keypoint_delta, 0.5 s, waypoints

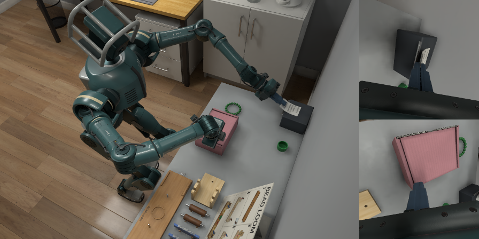R 94 1005 700, 22 90 38, 44 -44 78, 0. L 410 1034 900, 74 51 -44, 43 -86 -26, 0. Base. Camera 1127, -5 78 62, 100 6 0

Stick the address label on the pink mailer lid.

R500500500 L511461492502495499498503501 B500500500
